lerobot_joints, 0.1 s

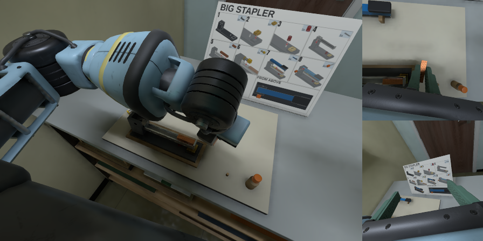R joints 100 62 -16 129 75 -84 -131, 491 -281 1194, 85 36 -38, 28 -93 -25, 110. L joints 121 18 -85 120 -112 91 80, 449 -7 903, 38 -14 -91, -35 -94 -1, 12. Torso joints 338. Base. Head 16 51. Camera 210 20 1232, 60 17 -78, 27 -96 0
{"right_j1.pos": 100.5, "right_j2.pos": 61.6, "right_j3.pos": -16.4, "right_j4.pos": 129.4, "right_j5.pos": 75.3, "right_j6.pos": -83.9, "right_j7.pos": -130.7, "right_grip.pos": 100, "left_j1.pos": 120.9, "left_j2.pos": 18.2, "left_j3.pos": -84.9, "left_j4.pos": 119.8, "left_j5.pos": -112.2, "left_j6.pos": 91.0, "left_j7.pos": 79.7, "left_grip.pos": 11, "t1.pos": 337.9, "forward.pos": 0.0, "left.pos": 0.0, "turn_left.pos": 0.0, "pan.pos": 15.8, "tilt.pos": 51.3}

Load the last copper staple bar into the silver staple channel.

{"right_j1.pos": 100.5, "right_j2.pos": 61.6, "right_j3.pos": -16.5, "right_j4.pos": 129.5, "right_j5.pos": 75.2, "right_j6.pos": -84.0, "right_j7.pos": -130.7, "right_grip.pos": 100, "left_j1.pos": 121.4, "left_j2.pos": 25.8, "left_j3.pos": -81.9, "left_j4.pos": 123.3, "left_j5.pos": -107.4, "left_j6.pos": 85.8, "left_j7.pos": 61.6, "left_grip.pos": 7, "t1.pos": 337.8, "forward.pos": 0.0, "left.pos": 0.0, "turn_left.pos": 0.0, "pan.pos": 15.7, "tilt.pos": 51.3}
